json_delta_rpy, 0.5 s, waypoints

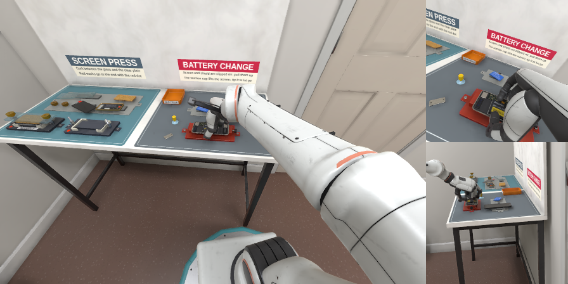R 526 109 28, 17 31 -93, 97 -22 10, 18, tips 25 39 154, 24 93 156, 9 65 88, -14 62 79, -32 60 72. Camera 21 147 457, 70 -9 -71, -12 -99 0

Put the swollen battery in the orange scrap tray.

{"arm": {"position": {"x": 21.0, "y": 7.5, "z": 40.0}, "rotation": {"roll": 2.2, "pitch": 9.6, "yaw": 0.1}, "grip": 0.02, "thumb": {"thumb_x": -0.8, "thumb_y": 7.0, "thumb_z": -2.0}, "index": {"index_x": 1.0, "index_y": -8.1, "index_z": -4.0}, "middle": {"middle_x": 0.0, "middle_y": -1.4, "middle_z": 1.1}, "ring": {"ring_x": 0.0, "ring_y": 0.0, "ring_z": 1.0}, "little": {"little_x": 0.6, "little_y": 0.0, "little_z": 0.1}}}
